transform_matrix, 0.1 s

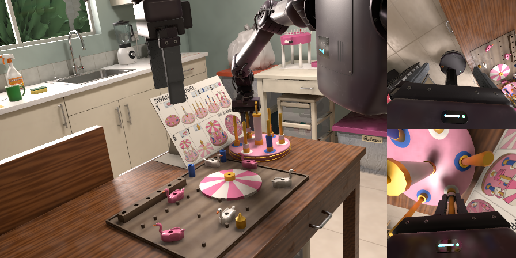R 175 -783 77, 0 0 -100, 94 -34 0, 20. L 444 159 478, 0 0 -100, 21 -98 0, 110. Base. Camera 423 702 586, -1 -95 -31, -99 6 -13
right matrix: 0.341 0.940 0.000 0.175 0.940 -0.341 -0.003 -0.783 -0.002 0.001 -1.000 0.077; gripper: 0.020
left matrix: 0.978 0.208 -0.003 0.444 0.208 -0.978 0.003 0.159 -0.002 -0.004 -1.000 0.478; gripper: 0.110
base: 0.000 0.000 0.000

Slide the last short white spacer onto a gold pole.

right matrix: 0.342 0.940 0.000 0.175 0.940 -0.342 -0.003 -0.783 -0.003 0.001 -1.000 0.077; gripper: 0.000
